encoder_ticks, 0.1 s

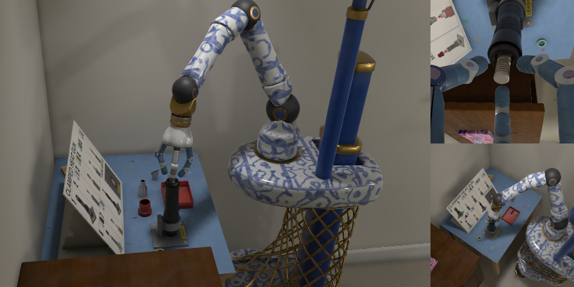R joints 25 24 62 116 -24 41 -96, 438 221 237, 13 20 -97, -81 58 1, 37, tips 0 -26 146, 23 13 147, -22 13 146. Torso joints 523. Base. Camera 528 1419 1026, -15 -86 -49, -99 13 7
2334,2326,2750,3372,1776,2515,957,37,0,-26,146,23,13,147,-22,13,146,523,0,0,2048

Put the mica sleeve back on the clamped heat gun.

2336,2324,2753,3371,1778,2518,956,37,0,-27,146,23,13,147,-22,13,146,523,0,0,2048
